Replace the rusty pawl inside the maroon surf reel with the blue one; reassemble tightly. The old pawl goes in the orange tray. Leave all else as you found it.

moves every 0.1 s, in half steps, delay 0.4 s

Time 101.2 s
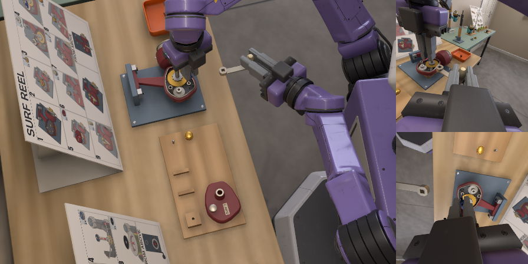C566 R485809423500600500418500443010e550768474 L517795428431518570571500570017e562753312

hold
hold
R500502500500498498500
R500506500500494498500
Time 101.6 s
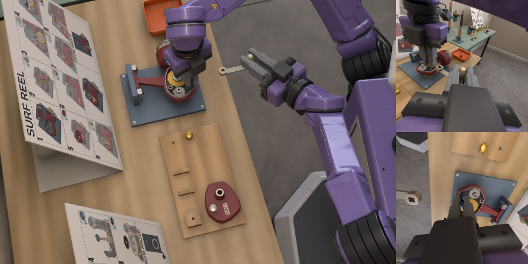C566 R485812423500600500418500443010e550769476 L517795428431517570571500570017e562753312

R500508500
R500508500
R502506500
R502506500
hold
R500504498
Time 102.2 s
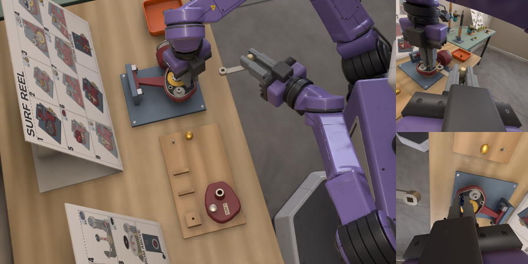C566 R485814424501600500419501441010e549770476 L517795428431517570571500570017e562753312

hold
R500504500
R500508500
R500510500
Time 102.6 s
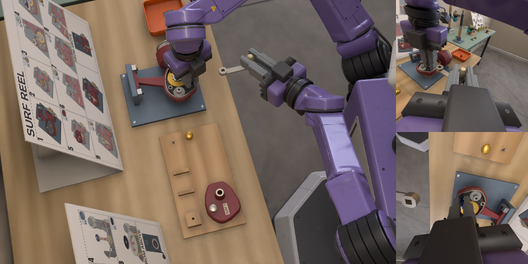C566 R485815423500600500419500441010e549770476 L517795428431517570571500570017e562753312

R500498500
hold
hold
hold
hold
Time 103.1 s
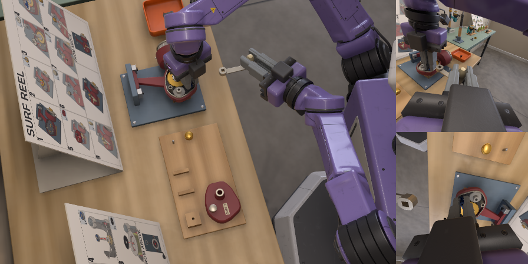C566 R485816423501600500419501441010e549771476 L516795428431518570571500570017e562753312

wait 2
R500502500
R500504500
R500506500
R500506500
R502506500
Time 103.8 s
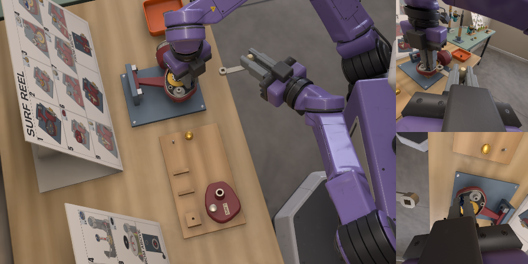C566 R485815423501600500419501441010e549770476 L517795428431517570571500570017e562753312

R502506500
R500506500
R500506500
R500506500
